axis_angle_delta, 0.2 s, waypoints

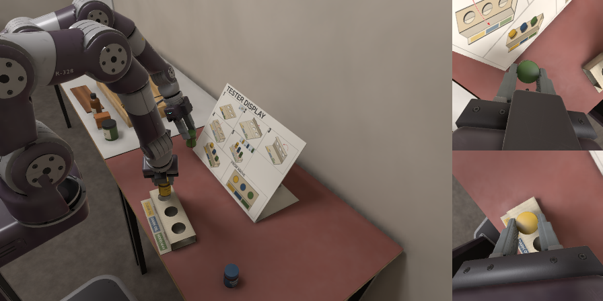R 370 -101 914, 24 30 -92, 79 -62 0, 35. L 572 19 932, 16 -37 -92, -93 -36 -1, 36. Base. Camera -4 -692 1586, 58 53 -63, 70 -71 5

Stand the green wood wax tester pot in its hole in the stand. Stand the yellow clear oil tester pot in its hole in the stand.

right position: -0.1 0.4 -0.6; rotation: -0.02 -0.57 0.82 0.6; gripper: 0.0
left position: 0.1 0.0 0.0; rotation: 0.10 0.93 -0.36 0.1; gripper: 0.0
base: 0.0 0.0 0.0
